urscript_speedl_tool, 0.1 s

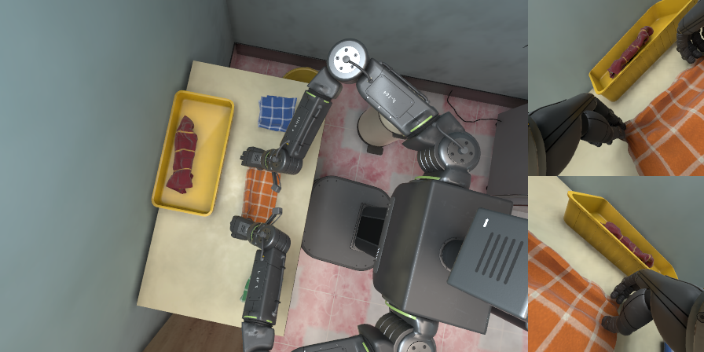R -36 979 114, 0 100 0, -97 0 26, 30, tips 12 18 104, 18 61 106, 3 60 105, -11 61 103, -23 62 92. L -67 944 -72, 0 100 0, 97 0 -26, 0, tips 13 -36 105, 19 -44 106, 6 -42 105, -10 -38 102, -23 -40 92. Base. Camera 995, 0 100 8, 100 0 0

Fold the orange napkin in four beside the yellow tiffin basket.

speedl(in_tool([0.000, 0.000, 0.000, 0.00, 0.00, 0.00]), a=5) # right
rq_move(160) # right
set_thumb([0.000, 0.000, 0.000]) # right
set_index([0.000, 0.000, 0.000]) # right
set_middle([0.000, 0.000, 0.000]) # right
set_ring([0.000, 0.000, 0.000]) # right
set_little([0.000, 0.000, 0.000]) # right
speedl(in_tool([0.000, 0.000, 0.000, 0.00, 0.00, 0.00]), a=5) # left
rq_move(255) # left
set_thumb([0.000, 0.000, 0.000]) # left
set_index([0.000, 0.000, 0.000]) # left
set_middle([0.000, 0.000, 0.000]) # left
set_ring([0.000, 0.000, 0.000]) # left
set_little([0.000, 0.000, 0.000]) # left
set_base([0.000, 0.000, 0.00])
